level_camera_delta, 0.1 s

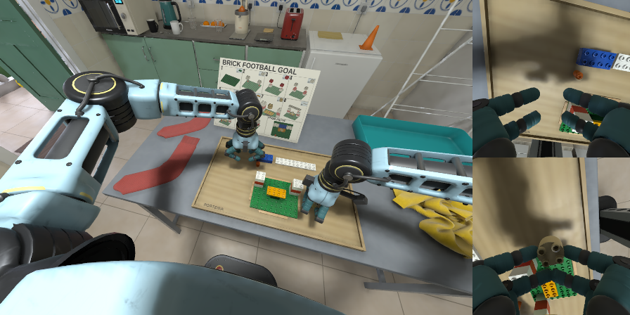R 228 476 185, 0 100 -1, -45 0 -89, 26, tips 19 -22 108, 19 21 108, -19 5 108, -19 -6 108. L 30 466 355, 0 100 -1, 100 0 -6, 27, tips 18 22 109, 19 -22 108, -19 -22 109, -19 22 109. Base. Camera 547, 0 79 61, 100 0 0

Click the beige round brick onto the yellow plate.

R437490538500504501484t500512492i500482488m500487486r500514486 L485519514500522500499t500500500i500500500m500500500r500500500 B500500500
